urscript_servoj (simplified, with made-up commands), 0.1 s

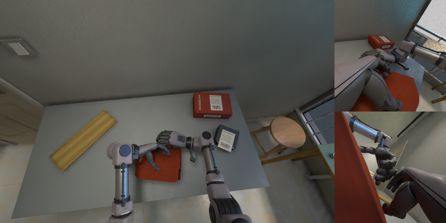R joints 11 -4 66 88 -81 -95, 426 33 110, 2 80 -60, 20 58 79, 38, tips 14 21 123, 23 74 125, 5 74 125, -13 75 122, -34 75 110. L joints -6 -11 110 44 -97 -1, 332 23 170, -53 -63 -57, -83 52 20, 72, tips 16 -2 124, 24 -89 125, 5 -89 125, -15 -89 121, -37 -89 109. Torso joints 592. Base. Head 0 63. Camera 223 0 905, 45 0 -89, 0 -100 0
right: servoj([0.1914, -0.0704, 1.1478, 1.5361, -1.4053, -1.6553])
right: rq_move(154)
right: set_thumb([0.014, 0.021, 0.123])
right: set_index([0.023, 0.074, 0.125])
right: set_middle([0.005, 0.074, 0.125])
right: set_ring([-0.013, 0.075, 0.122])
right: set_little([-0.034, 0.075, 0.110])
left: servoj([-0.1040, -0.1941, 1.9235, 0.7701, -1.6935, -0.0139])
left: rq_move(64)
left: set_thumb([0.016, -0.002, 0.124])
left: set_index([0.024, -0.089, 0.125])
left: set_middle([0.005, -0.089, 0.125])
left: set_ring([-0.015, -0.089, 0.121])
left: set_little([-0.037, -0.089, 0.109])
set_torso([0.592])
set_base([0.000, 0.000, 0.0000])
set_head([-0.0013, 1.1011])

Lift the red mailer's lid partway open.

right: servoj([0.1868, -0.0696, 1.1409, 1.5374, -1.4061, -1.6609])
right: rq_move(116)
right: set_thumb([0.016, 0.007, 0.124])
right: set_middle([0.005, 0.075, 0.125])
right: set_ring([-0.014, 0.074, 0.122])
left: servoj([-0.0559, -0.1898, 1.9100, 0.7840, -1.7729, 0.0922])
left: rq_move(112)
left: set_thumb([0.012, -0.012, 0.124])
left: set_ring([-0.014, -0.089, 0.121])
left: set_little([-0.037, -0.089, 0.110])
set_base([0.000, 0.000, -0.0002])
